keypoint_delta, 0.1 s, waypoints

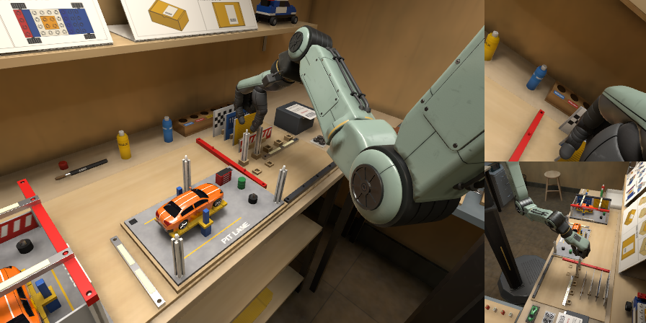R 44 341 677, -4 100 4, -66 -5 75, 14, tips 19 33 149, 20 80 150, 8 52 89, -13 49 80. Base. Camera 1292, 5 57 82, 100 -8 0

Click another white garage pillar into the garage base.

R499504500501499500501499500t500500499i500500499m500501500r500501499 B500500500
